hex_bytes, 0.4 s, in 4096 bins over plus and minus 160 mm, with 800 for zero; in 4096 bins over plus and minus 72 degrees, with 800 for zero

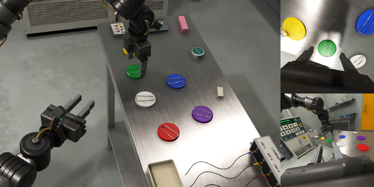R -113 790 705, 47 9 88, 88 -1 -47, 33. L 35 905 998, 0 100 0, 44 0 -90, 86. Camera 948, 4 73 69, 100 -5 0

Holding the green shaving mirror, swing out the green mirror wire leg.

800800800800800800B418057F892C800800800376
